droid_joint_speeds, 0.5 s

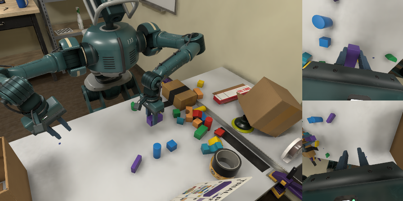R joints 108 66 -89 85 115 -104 15, 448 -362 238, -5 31 -95, 16 -94 -31, 29. L joints 104 12 -103 91 104 -81 -8, 436 -7 105, -1 2 -100, -100 -10 1, 33. Torso joints 260. Base. Camera 999 -353 744, -67 41 -63, 52 85 0

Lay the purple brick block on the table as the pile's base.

[0.00, 0.00, 0.00, 0.00, 0.00, 0.01, 0.00, 0.73, -0.20, -0.30, -0.09, -0.11, -0.15, 0.17, 0.02, 1.00, 0.003, 0.000, 0.000, 0.000]
